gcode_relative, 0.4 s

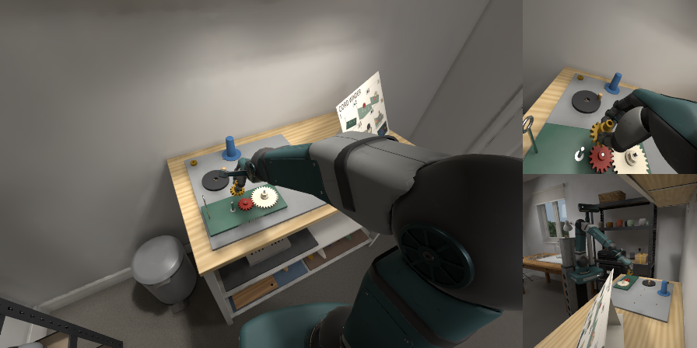R 486 185 116, 2 33 -95, 100 -6 0, 14, tips 15 32 124, 24 61 125, 7 62 125. Base. Camera 20 164 630, 70 -8 -71, -11 -99 0

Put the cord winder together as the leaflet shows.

G91 G1 X-23.7 Y14.2 Z-3.8 A-0.1 B-0.4 C2.6 S0.0
